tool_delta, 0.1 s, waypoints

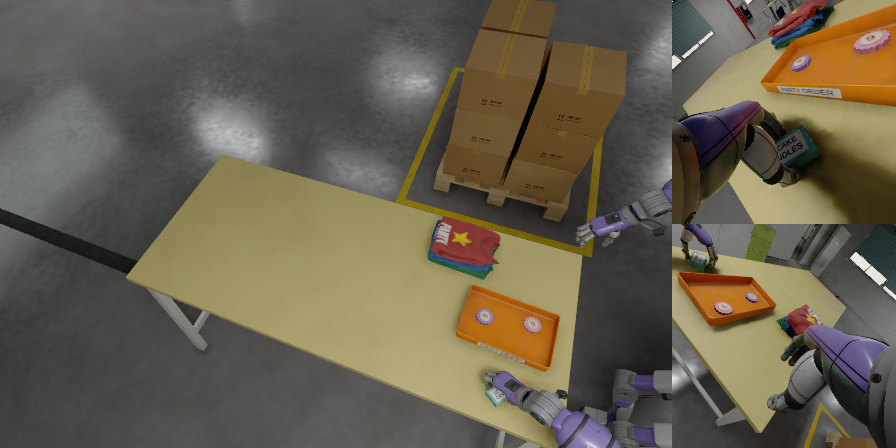R 805 1259 818, 0 100 0, -100 0 4, 59, tips 15 10 125, 21 84 125, 4 84 126, -13 84 122. L 442 1415 385, 0 100 0, 51 0 -86, 56, tips 15 -13 125, 21 -84 126, 4 -85 125, -12 -86 122. Base. Camera 1432, -4 80 60, 100 5 0

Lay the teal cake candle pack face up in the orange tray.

R500500500500500499501t500501500i500499500r500499500 L500500499500500500504t500503500i500499500m500501500r500502500 B500500500
